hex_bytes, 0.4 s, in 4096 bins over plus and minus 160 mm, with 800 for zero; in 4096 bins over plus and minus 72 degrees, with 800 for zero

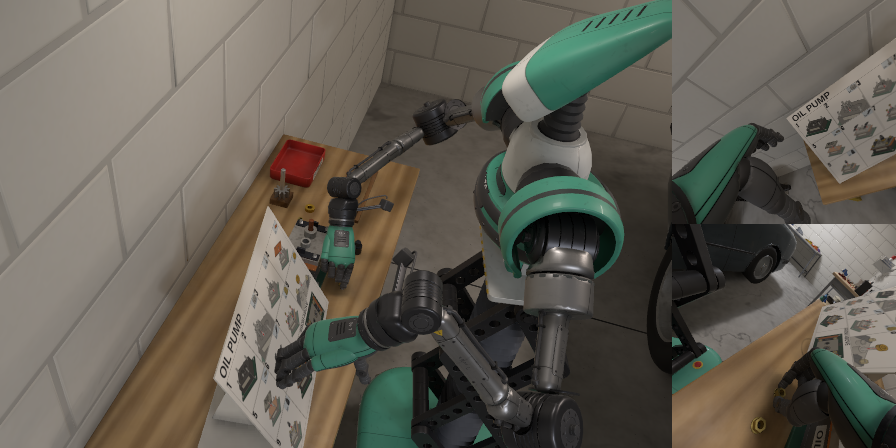R 135 1117 1043, 2 100 -3, -2 -3 -100, 2, tips 14 36 124, 16 61 125, 6 45 63, -11 43 56, -22 42 51. L 68 790 554, 0 100 0, 100 0 -9, 96, tips 15 12 123, 21 -106 124, 4 -106 125, -13 -107 122, -28 -104 102. Base. Camera 1132, 7 67 74, 99 -11 0

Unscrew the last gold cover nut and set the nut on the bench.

800800800800800800DE980A7968037FC8508068018068288037F781F7FE800813800800800800800800000800800800800800800800800800800800800800800800800800800
